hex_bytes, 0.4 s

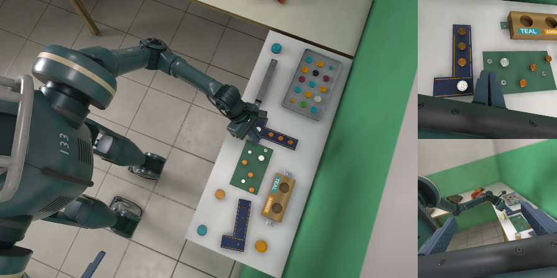R -172 675 -126, 49 8 87, 87 3 -50, 110. L 164 992 235, 51 76 -39, -60 -1 -80, 2. Base. Camera 1847, 0 97 23, 100 0 0

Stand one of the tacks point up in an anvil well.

800800800800800800000733475611963801655FEF800800800
